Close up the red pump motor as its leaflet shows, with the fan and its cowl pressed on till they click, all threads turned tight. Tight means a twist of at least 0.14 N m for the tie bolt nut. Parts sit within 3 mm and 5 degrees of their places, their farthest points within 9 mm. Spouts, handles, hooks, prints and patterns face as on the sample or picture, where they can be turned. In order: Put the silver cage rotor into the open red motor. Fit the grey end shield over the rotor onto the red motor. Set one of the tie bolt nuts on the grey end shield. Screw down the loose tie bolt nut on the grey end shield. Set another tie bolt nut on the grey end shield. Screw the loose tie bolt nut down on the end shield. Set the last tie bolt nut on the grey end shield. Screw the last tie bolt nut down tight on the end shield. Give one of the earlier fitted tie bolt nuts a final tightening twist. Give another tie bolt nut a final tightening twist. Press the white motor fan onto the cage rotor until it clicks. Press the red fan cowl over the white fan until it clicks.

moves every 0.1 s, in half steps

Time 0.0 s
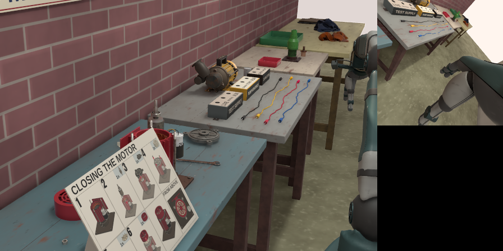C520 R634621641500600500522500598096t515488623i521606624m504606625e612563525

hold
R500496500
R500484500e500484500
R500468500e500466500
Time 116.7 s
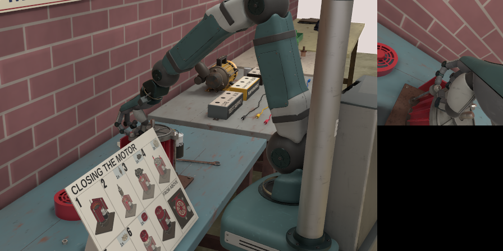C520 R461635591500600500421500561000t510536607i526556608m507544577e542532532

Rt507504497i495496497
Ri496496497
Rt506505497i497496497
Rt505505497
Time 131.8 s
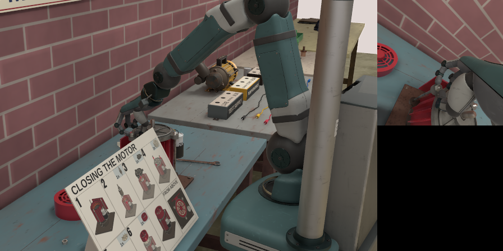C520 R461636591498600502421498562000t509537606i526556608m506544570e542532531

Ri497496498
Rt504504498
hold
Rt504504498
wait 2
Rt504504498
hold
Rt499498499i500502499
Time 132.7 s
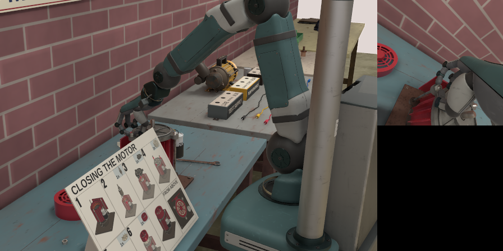C520 R461636591498600502421498562000t511536606i525557608m506544570e542532531

Rt498497499i502504499
Ri502504500
Rt498499500i502502500
Rt498500500i502500500
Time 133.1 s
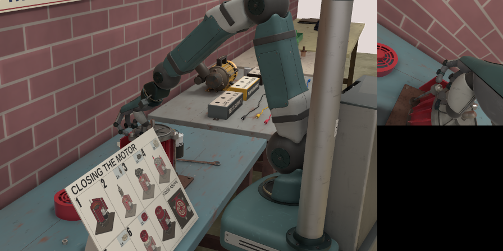C520 R461636591499600502421498562004t509534605i527560607m506544570e542532531

Rt497500500i502499500
Rt498501500
Rt499502500i499497500
Rt502505499i497495499
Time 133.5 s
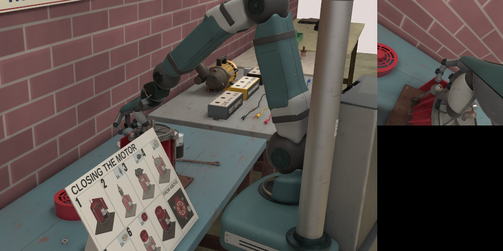C520 R461636591499600502421498562003t508534606i529559607m506544570e542532531

Rt504507498i495493498
Rt505505499
hold
hold
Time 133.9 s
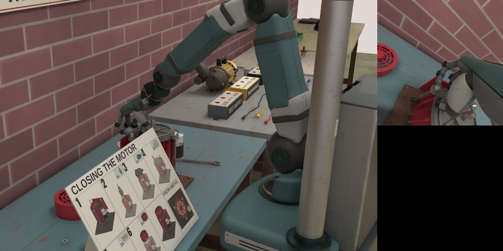C520 R461636591498600502421498562000t510536606i526557608m506544570e542532531

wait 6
Rt502505498
Rt500501499i500499499
Rt498498499i502503499
Rt498497500i503504500
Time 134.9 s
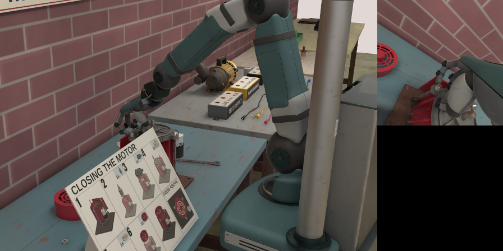C520 R461636591499600501421498562001t509536605i527558607m506544570e542532531

Rt500497500i500504500
Rt505497500i496504500
Rt508497500i492504500
Rt508498500i492503500
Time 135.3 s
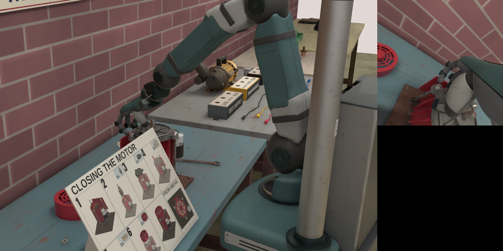C520 R461636591499600502421498562006t513532606i523563607m506544570e542532531

Rt499500500i501500500m500500501
Rt501498501i498501501m500499504
Rt502498501
R500498500t503499501i496500500
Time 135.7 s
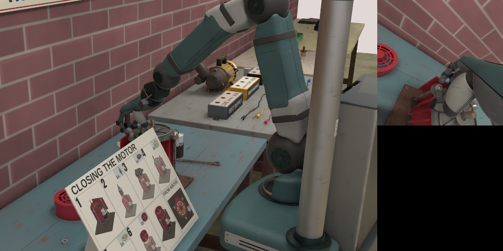C520 R461636591499600502421498562008t516530606i519564608m506543573e542532531

R500488500m500500501
R500476500
R500468500
R500468500
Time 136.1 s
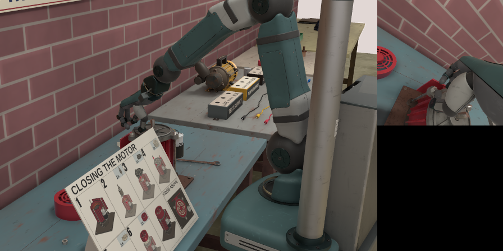C520 R461631591498600502421498562008t517530607i518564608m506543574e544531530

R500478500
hold
hold
hold
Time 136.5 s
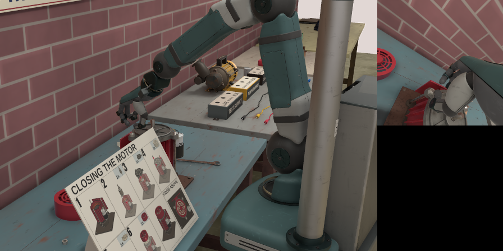C520 R461629591498600502421498562008t517531607i518564608m506543574e546531529

B504500500
B515500500
B531500500
B543500500
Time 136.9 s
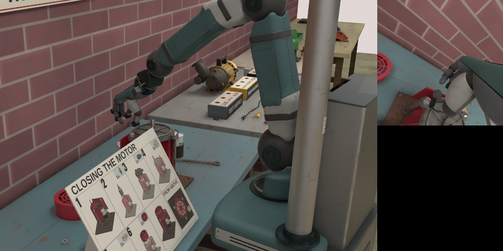C520 R454629596498600502421498562008t517530607i518564608m506543574e540531532

B544500500
B536500500
B521500500
hold
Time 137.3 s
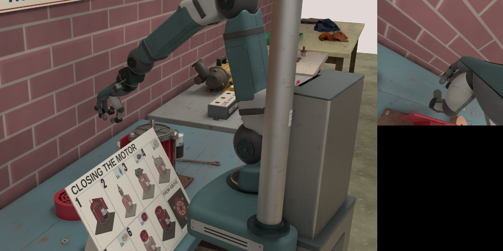C520 R442629603499600501421498562008t517531607i518564608m506543574e528531541

hold
hold
hold
hold
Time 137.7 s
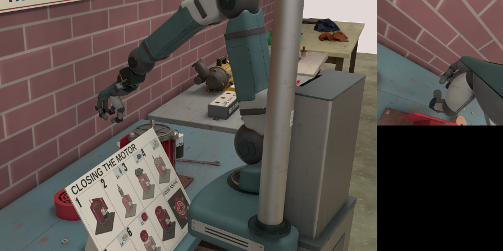C520 R443629603499600501421498562008t517531607i518564608m506543574e528531541

hold
R502476504502502501500t500497500i500502500
R505460518504504505500
R516476548509510511500
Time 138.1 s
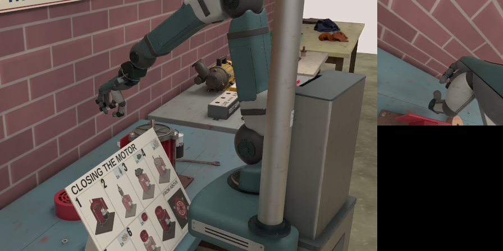C520 R443624606496600504423494563011t517528607i518566608m506543574e530530540

R523504579516516519500
R527524594521520522500
R530530597523520523500
R530532599523520523500
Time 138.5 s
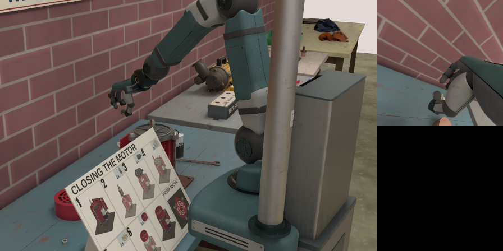C520 R447627623483597517433476570012t517528607i518566608m506543574e528531545

R531534602524520522500
R531536602522518521500
R531536602520518517500
R530536604514518512500
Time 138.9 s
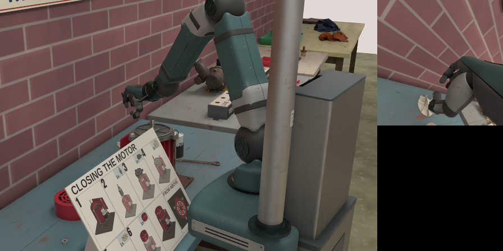C520 R453634644473590534448457573012t517528607i518566608m506543574e522536558

R530536604509516509500
R530536604508516506500
R530536604505514503500
R527538604496514499500
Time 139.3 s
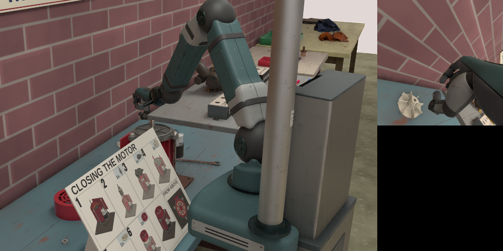C520 R459643669474587541459451577012t517528607i518566608m506543574e517545573

R527538604486514495500
R526540606478512489500
R524542605472512488500
R524546602470512487500
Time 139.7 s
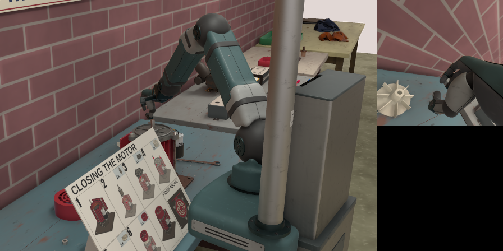C520 R464652691484595527464469588012t517528607i518566608m506543574e516557586

R525550600470510487500
R523560597469510488500
R520566587471508489500
R515568562475506490500
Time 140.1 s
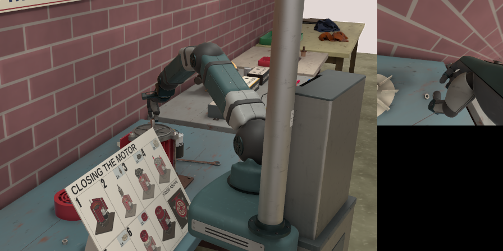C520 R468665709494600506468492594012t517528607i518566608m506543574e514579601

R511560537480504493500
R505536518488502496500
R503514507
hold
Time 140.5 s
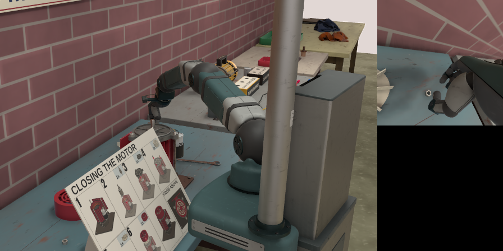C520 R469671712497600498469501595012t517528607i518566608m506543574e514595607

hold
R500526500t500501500
R498550499
R498556499
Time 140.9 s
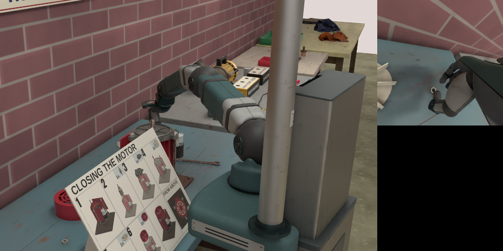C520 R469677712497600498469501595011t517528607i518566608m506543574e513598607

R500544500
R500524500
R500508500
hold
Rt500504500i500495500
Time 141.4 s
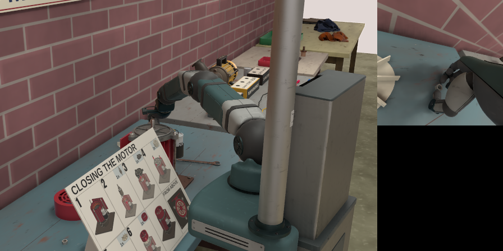C520 R469683712497600499469500595011t517529607i518566608m506543574e513601608

hold
Ri500495500
Rt500502499i500495500
Ri500495500
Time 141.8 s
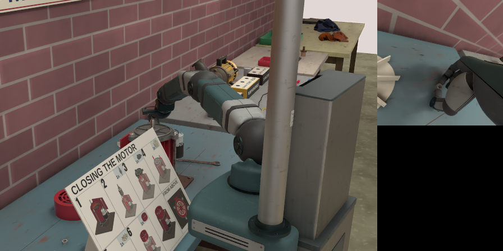C520 R469683712497600499469500595003t517533606i518560608m506543574e513601608

Rt500502500i500495500
Rt500499500i500499500
Rt501501499i501498499m500500499
Rt501503498i501497498m500500497
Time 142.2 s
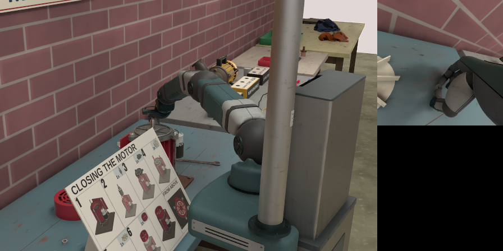C520 R469683712497600499469500595003t518533606i519558608m506543573e513601608

R500502500
Rt500504498i500496498m500500497
Rm500500497
Rm500500497
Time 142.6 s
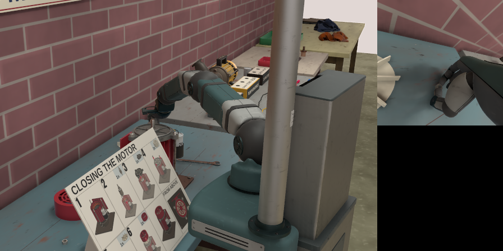C520 R469683712497600499469500595002t518534606i518558608m506543569e513601608

R500498500t500503499m500500497
R500480500502500501500m500500497
R501458498506500502500
R503430492514500505500i501495498m500500497
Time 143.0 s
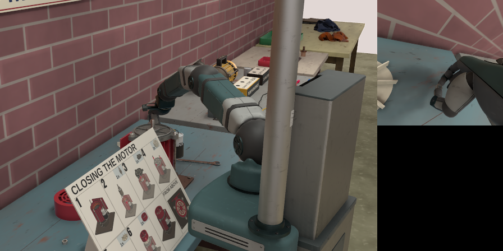C520 R469677712495600502469497595002t518534606i518558608m506543566e513597607

R503412485521500508500
R502404472528498510500
R503406461528498510500m500501498
R503412446526498511500
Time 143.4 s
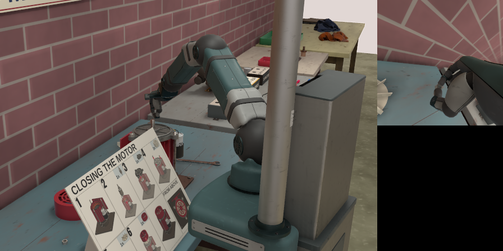C520 R470656706488597522469476592002t518534606i519558608m506544563e516573599

R503422436526498511500
R502432423526496511500
R504442415526496511500
R506452409521494508500
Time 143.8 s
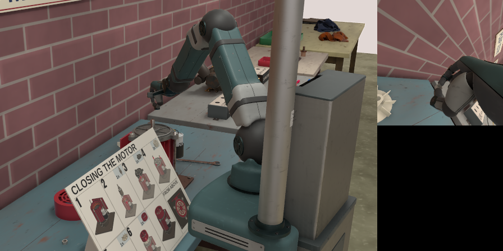C520 R470642690479589540470455584002t518534606i519558608m506544563e520554585

R503460405515494506500
R502468403505494503500
R503474402496494499500
R501478401487492494500
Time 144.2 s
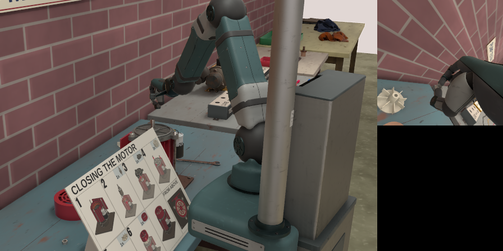C520 R472634669476587542467452581002t518534606i519558608m506544563e524542570

R498482401478492489500
R500486402473492486500
R500486402472490485500
R498486401470490484500
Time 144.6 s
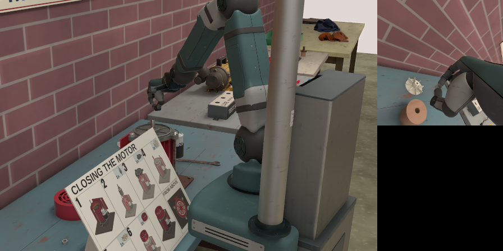C520 R472631650481594528459467585002t518534606i519558608m506544563e529534555

R498486401470490484500
R498488401471490482500
R498490406471488482500
R499498418474490484500
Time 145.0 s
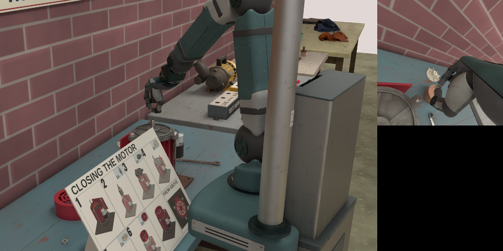C520 R473629629491599507450489586002t518534606i519558608m506544563e535530541

R498504437480492486500
R496506463489494492500
hold
R497500498
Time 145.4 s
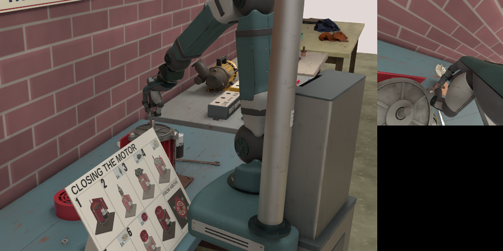C520 R473629620497600499446500584002t518534606i519558608m506544563e536529538

hold
hold
hold
R500510500
R502520501
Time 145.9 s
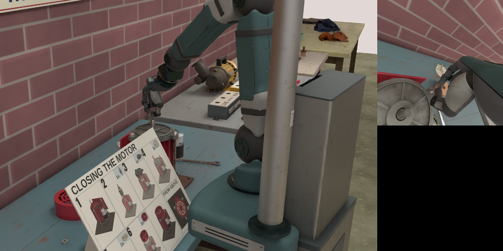C520 R473630620497600498446500584002t518534606i519558608m506544563e536529539

R500520503
R500516500
R500512500
R500510500
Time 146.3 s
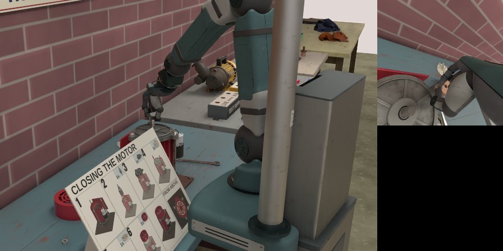C520 R473633620497600498446500584002t518534606i519558608m506544563e535530541

R500508500
hold
hold
Rt501505498i501496498m500500501
Rt500500499i500502499m500500502
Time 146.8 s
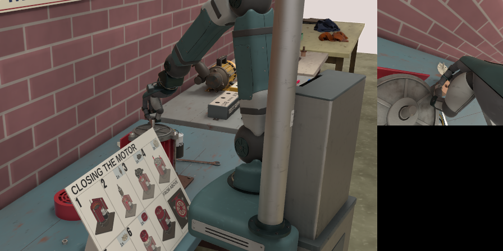C520 R473635620497600498446500584002t518534606i519558608m506544563e534530541

Rt500498500i500505500m500500503
Rt498498500i502504500
Rt494499500i506501500m500500502
Rt491501500i509498500m500500502
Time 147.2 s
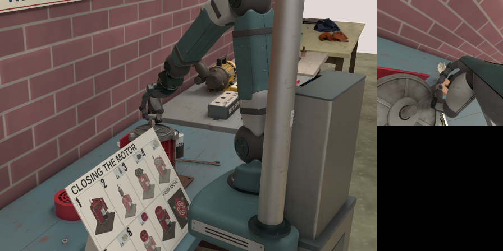C520 R473635620497600498446500584006t515532606i521562608m506544566e534530541

Rt491502500i508496500
Rt495503500i503496500m500500502
Rt501505499i499494499
Rt505507499i496493498
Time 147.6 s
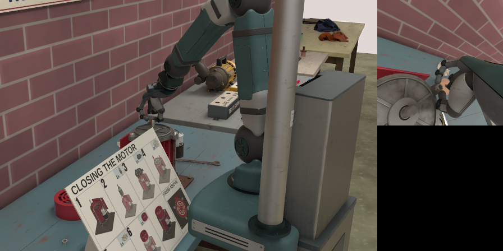C520 R473635620497600498446500584000t508535606i528557608m506544568e534530541

Rt506506499i496494498
Rt505504499i496495498
Rm500500501
Rt505503498i497496497
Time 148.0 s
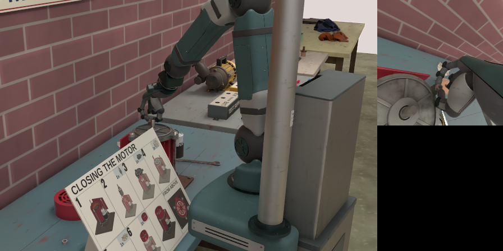C520 R473635620497600498446500584000t511536606i525555608m506544569e534530541

Rt505503498i496496497
Rt506504497
Rt506504497i496496497
Rt506505497
